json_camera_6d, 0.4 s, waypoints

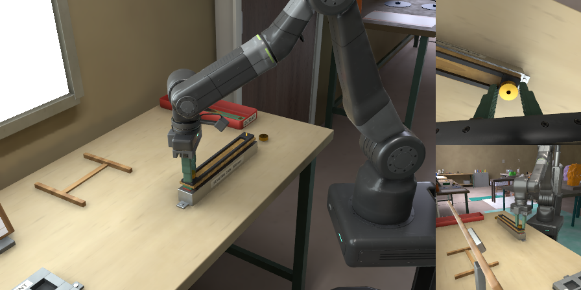R -70 68 1159, 3 87 49, -17 49 -86, 34. Base. Camera 705, -3 -87 -49
{"arm": {"position": [-0.070, 0.068, 1.159], "rotation": [0.985, 0.061, -0.160, -0.170, 0.486, -0.858], "gripper": 0.034}, "base": [0.000, 0.000, 0.000]}

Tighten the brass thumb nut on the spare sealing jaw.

{"arm": {"position": [-0.069, 0.069, 1.159], "rotation": [0.745, -0.345, 0.571, 0.666, 0.347, -0.660], "gripper": 0.034}, "base": [0.000, 0.000, 0.000]}
